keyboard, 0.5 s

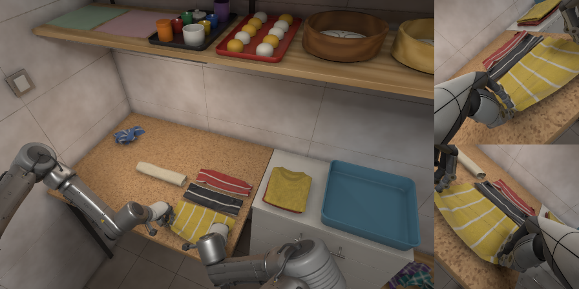R -54 975 464, -1 100 0, 23 0 97, 0, tips 17 44 135, 25 52 135, 8 56 136, -12 46 60. L -258 975 555, 1 100 0, -54 0 -84, 0, tips 18 -49 133, 25 -64 134, 4 -52 136, -11 -47 60. Base. Camera 1806, -4 69 72, 100 5 0

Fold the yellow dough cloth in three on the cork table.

R> d8 r26 w15 k6 e4 j4 L> d6 r26 w16 k7 q3 j1
